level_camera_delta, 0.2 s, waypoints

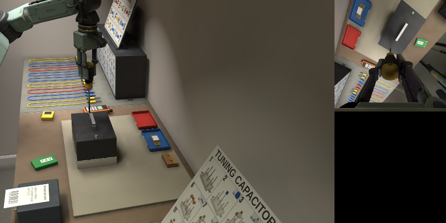R -247 460 1181, -2 100 2, -65 1 -76, 31. Base. Camera 750, 3 45 89, 100 -7 0

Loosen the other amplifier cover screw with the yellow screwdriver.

R500500500500500500491 B500500500
